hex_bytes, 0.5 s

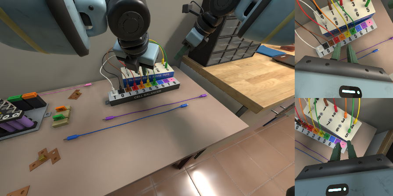R 136 184 458, -38 86 35, 50 -12 86, 21. L -24 192 340, 6 85 52, 94 13 -31, 21. Base. Camera 1169, 0 70 72, 100 0 0

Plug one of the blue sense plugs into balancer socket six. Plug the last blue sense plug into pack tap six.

75A6706CF83C4C951D7545EF5FF5BC7C04D1B08757800800800
